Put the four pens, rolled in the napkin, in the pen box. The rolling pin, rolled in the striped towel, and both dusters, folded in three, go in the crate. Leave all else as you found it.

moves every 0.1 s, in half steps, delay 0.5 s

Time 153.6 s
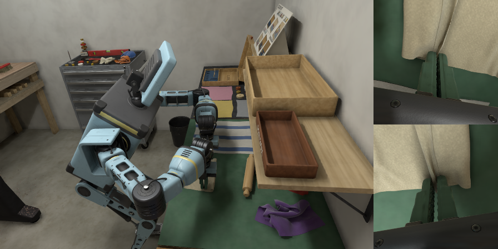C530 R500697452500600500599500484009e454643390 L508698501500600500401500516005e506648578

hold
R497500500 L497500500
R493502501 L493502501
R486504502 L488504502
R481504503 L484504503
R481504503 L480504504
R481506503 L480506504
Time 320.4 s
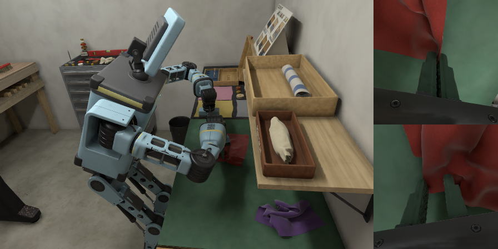C530 R523697501504600501598496521022e496642427 L515690559500600500402500517002e490624631

R500510500
hold
hold
R500508500498500501497
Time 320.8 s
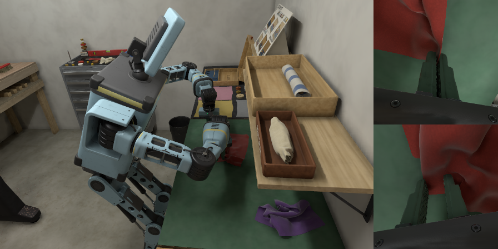C530 R523699501500600500598500521022e496643428 L515690559500600500402500517002e490624631

R503508500498500501493
R503508500
R503506500498500501493
R507506502500500500493
R507506502501500502495
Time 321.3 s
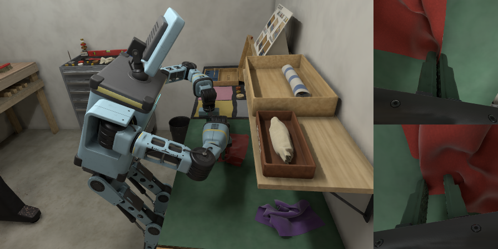C530 R523699501501600500598499521019e496643428 L515690559500600500402500517002e490624631

hold
hold
hold
R496506493498504501500
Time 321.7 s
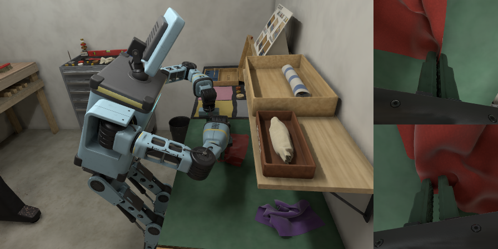C530 R524699502501600500598499521005e496643429 L515690559500600500402500517002e490624631

R490506482498508501500
R485508473500508500500
R480508467500508500500
R477506464498510501500e492500462
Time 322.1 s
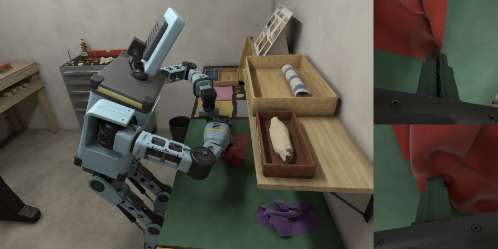C530 R525699502500600501598500521000e496643429 L515690559500600500402500517002e490624631

R475506461498510501500
R476506460497510500500
R478506461498510501500
R477506464498510501500
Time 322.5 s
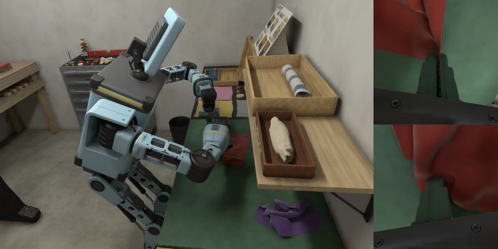C530 R522699498500600501599499516000e495644424 L515690559500600500402500517002e490624631

R480506467498510501500
R484506475498508501500
R487506479498508501500
hold
